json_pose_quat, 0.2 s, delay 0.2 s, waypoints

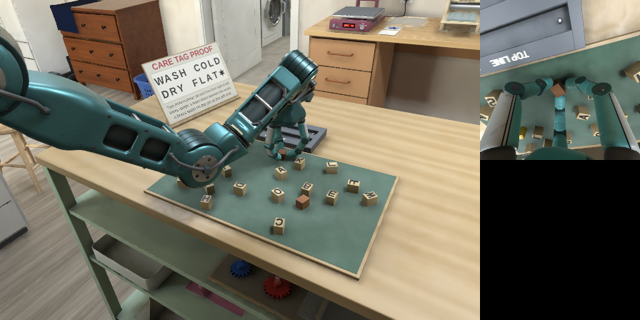R 573 -169 30, 0 1 -100, -71 -70 0, 26, tips 0 -22 152, 17 10 151, -18 11 151. Base. Camera -90 -481 494, 69 46 -55, 52 -85 -6
{"arm": {"position": [0.573, -0.169, 0.030], "rotation": [0.003, -0.923, 0.385, 0.002], "gripper": 0.026, "thumb": [0.000, -0.022, 0.152], "index": [0.017, 0.010, 0.151], "middle": [-0.018, 0.011, 0.151]}, "base": [0.000, 0.000, 0.000]}

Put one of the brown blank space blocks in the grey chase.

{"arm": {"position": [0.574, -0.169, 0.040], "gripper": 0.008, "thumb": [0.000, -0.018, 0.151], "index": [0.015, 0.008, 0.150], "middle": [-0.014, 0.008, 0.150]}, "base": [0.000, 0.000, -0.001]}
